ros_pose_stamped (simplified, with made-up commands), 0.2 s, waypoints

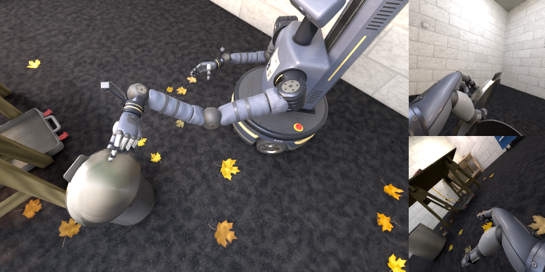R 492 -144 194, 24 96 -15, 97 -25 -5, 96, tips 15 -12 123, 21 106 124, 4 106 125, -13 107 122, -28 104 102. L 653 586 535, 37 80 -48, 57 -60 -56, 34, tips 15 -13 124, 15 -80 125, 6 -44 74, -10 -41 66, -21 -39 59. Camera 350 771 1079, 4 -47 -88, -99 -16 3
right_pose: {position: {x: 0.4916, y: -0.1435, z: 0.1945}, orientation: {x: -0.610, y: -0.452, z: -0.503, w: 0.413}}
right_gripper: {position: 0.0960}
right_thumb: {thumb_x: 0.0149, thumb_y: -0.0120, thumb_z: 0.1231}
right_index: {index_x: 0.0211, index_y: 0.1056, index_z: 0.1242}
right_middle: {middle_x: 0.0039, middle_y: 0.1063, middle_z: 0.1253}
right_ring: {ring_x: -0.0125, ring_y: 0.1067, ring_z: 0.1216}
right_little: {little_x: -0.0281, little_y: 0.1044, little_z: 0.1022}
left_pose: {position: {x: 0.6531, y: 0.5859, z: 0.5354}, orientation: {x: -0.839, y: -0.192, z: -0.310, w: 0.403}}
left_gripper: {position: 0.0339}
left_thumb: {thumb_x: 0.0149, thumb_y: -0.0131, thumb_z: 0.1242}
left_index: {index_x: 0.0150, index_y: -0.0805, index_z: 0.1253}
left_middle: {middle_x: 0.0063, middle_y: -0.0435, middle_z: 0.0740}
left_ring: {ring_x: -0.0098, ring_y: -0.0407, ring_z: 0.0656}
left_little: {little_x: -0.0215, little_y: -0.0387, little_z: 0.0595}

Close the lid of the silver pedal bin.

right_pose: {position: {x: 0.4916, y: -0.1436, z: 0.1945}, orientation: {x: -0.610, y: -0.452, z: -0.503, w: 0.413}}
left_pose: {position: {x: 0.6812, y: 0.5774, z: 0.5235}, orientation: {x: -0.849, y: -0.120, z: -0.285, w: 0.430}}
left_gripper: {position: 0.0337}
left_thumb: {thumb_x: 0.0156, thumb_y: -0.0130, thumb_z: 0.1242}
left_index: {index_x: 0.0152, index_y: -0.0804, index_z: 0.1253}
left_middle: {middle_x: 0.0063, middle_y: -0.0435, middle_z: 0.0733}
left_ring: {ring_x: -0.0098, ring_y: -0.0408, ring_z: 0.0657}
left_little: {little_x: -0.0212, little_y: -0.0386, little_z: 0.0595}
